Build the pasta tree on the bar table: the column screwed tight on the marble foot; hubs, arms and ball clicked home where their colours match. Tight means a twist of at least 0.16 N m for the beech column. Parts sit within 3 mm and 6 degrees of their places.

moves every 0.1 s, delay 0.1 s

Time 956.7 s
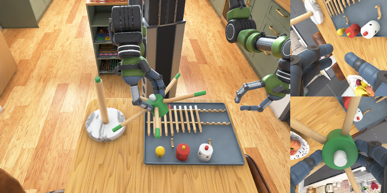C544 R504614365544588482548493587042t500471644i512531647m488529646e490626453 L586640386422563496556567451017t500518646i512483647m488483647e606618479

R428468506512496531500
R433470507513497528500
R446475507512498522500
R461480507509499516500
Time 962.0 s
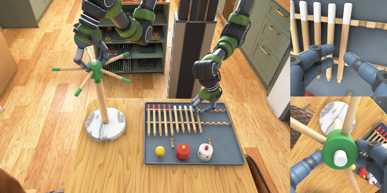C544 R455616411502600502573497568042t500471644i512531647m488529646e494620479 L563688420478597500597522499013t500516645i512486646m488486647e606632493

R504506500
R503508500
R502511500
R502513501
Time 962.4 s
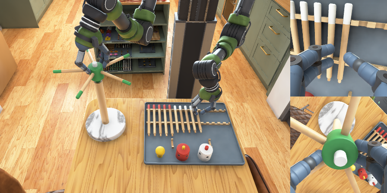C544 R456619411502600503573497568042t500471644i512531647m488529646e495620479 L563688420478597500597522499013t500516645i512486646m488486647e606632493

R501516502
R501517502
R501517501
R501517502
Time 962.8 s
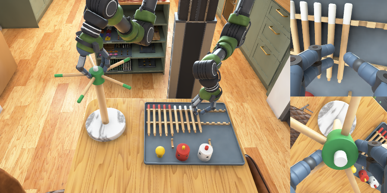C544 R456623411502600502573497568042t500471644i512531646m488529646e496622481 L563687420478597500597522498013t500516645i512486646m488486647e606632493

R501517501
R500514501
R500508501
R500501501
